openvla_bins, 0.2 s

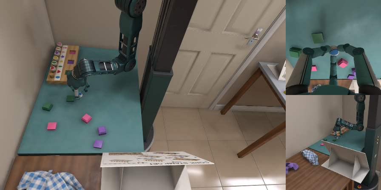R -354 -7 1030, -16 63 76, 89 42 -17, 22, tips 0 -18 151, 18 10 151, -17 10 151. Base. Camera 919, 16 -62 -77

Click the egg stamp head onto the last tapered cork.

94 102 137 126 139 140 13 128 128 128 128 128 128 128 128 128 128 128 128
